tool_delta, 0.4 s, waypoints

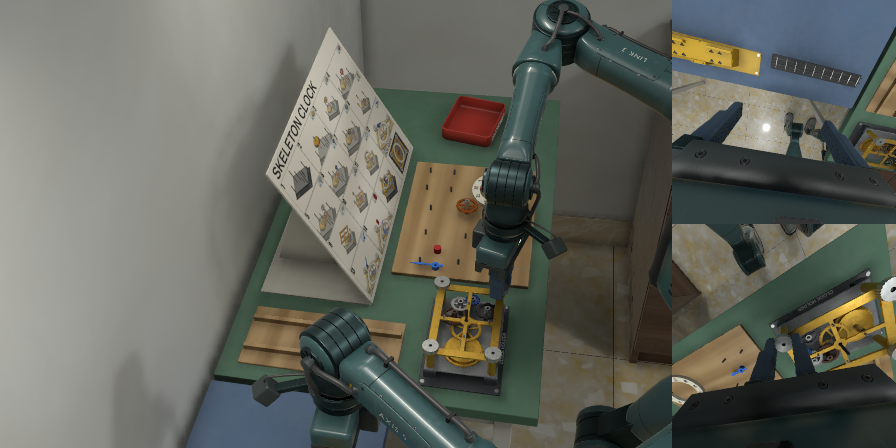R 187 1064 992, 0 100 0, -48 0 -88, 22. L -51 967 634, 0 100 0, 22 0 97, 110. Base. Camera 1139, -4 68 73, 100 7 0

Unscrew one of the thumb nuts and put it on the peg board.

R501499500500501388478 L500500500 B500500500
